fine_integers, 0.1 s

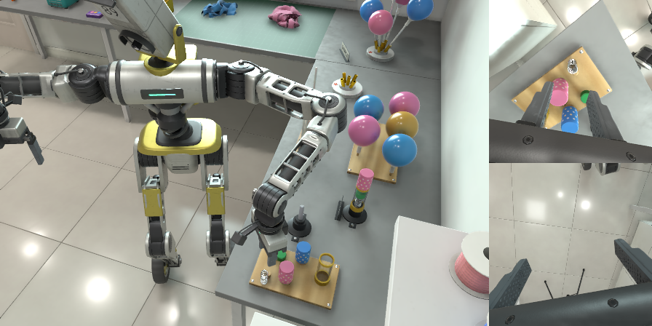R 283 -370 318, 0 0 -100, 0 100 0, 110. L 484 276 161, -1 1 -100, -95 -32 1, 45. Base. Camera 1044 206 1030, -72 2 -70, 3 100 -1
28272,-36958,31820,1,31416,-3,11000,48362,27558,16072,25535,-18293,-169,4465,0,0,0

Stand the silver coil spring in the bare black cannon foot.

28270,-36963,31819,0,31416,-6,11000,48371,27603,11455,26943,-16195,-85,4215,-20,0,2
